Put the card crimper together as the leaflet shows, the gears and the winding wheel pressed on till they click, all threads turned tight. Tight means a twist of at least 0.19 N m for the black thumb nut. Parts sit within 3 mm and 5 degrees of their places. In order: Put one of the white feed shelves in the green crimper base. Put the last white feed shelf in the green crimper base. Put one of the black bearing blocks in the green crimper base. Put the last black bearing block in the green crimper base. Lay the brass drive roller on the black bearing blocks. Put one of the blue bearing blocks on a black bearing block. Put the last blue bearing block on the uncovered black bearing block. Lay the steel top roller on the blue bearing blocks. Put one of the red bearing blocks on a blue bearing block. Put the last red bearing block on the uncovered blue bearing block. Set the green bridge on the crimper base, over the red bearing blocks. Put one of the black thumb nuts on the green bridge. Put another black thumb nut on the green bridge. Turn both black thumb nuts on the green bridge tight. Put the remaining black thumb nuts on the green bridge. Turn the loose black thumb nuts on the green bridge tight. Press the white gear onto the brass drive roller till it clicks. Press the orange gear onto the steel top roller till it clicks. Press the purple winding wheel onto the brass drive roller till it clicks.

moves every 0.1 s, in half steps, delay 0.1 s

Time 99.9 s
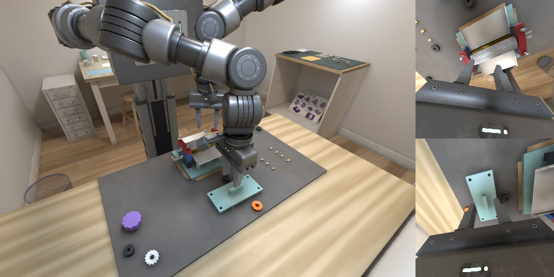C536 R523602342499600500450499587040e467514359 L505590390500600500400500501046e553487410

R510502503 L553500541501424498500e552498535
L553500541501426498500e551498537
L555502541500426500500e553502541
L557504542500426500500
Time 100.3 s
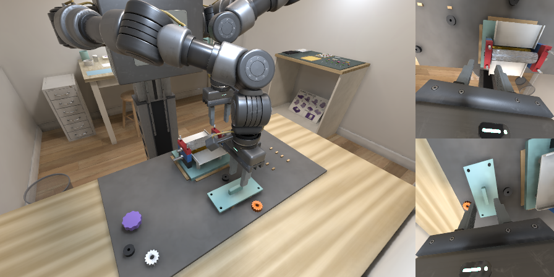C536 R526602342499600500450500587040e470515363 L517590399500600500414500449046e566487419

L557508542500424500500
L557512542502424501500
L555514541502426501500
L555518541500426500500e547512549
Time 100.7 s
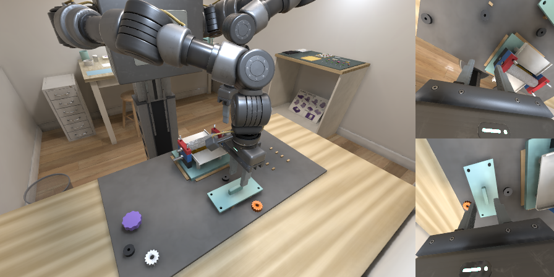C536 R526602343499600500450500587040e470515363 L526591406500600500443500418046e574489426

L555520541501424498500
L555522541501424498500
L555522541500424500500
L557524542500426500500
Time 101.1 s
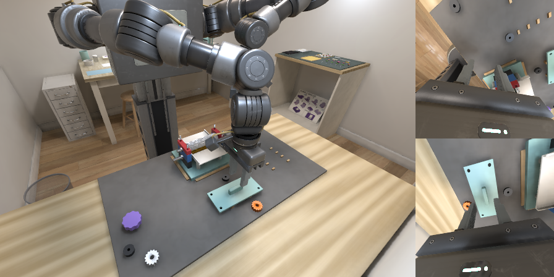C536 R526602343500600500450500587040e470515363 L537595413500600500489500401046e583492435

L555524541500426500500
L556526544501426498500e547540566
L555524541501424498500e545542570
L555524541500424500500e539536574
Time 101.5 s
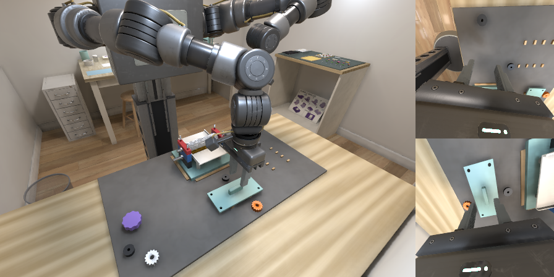C536 R526602343500600500450500587040e470516363 L547599421500600500537500407046e592497447

L556524540500424500500e535530576
L553524541500428500500e534540580
L550522539501434498500e529544575
L538516531500448500500e518528558
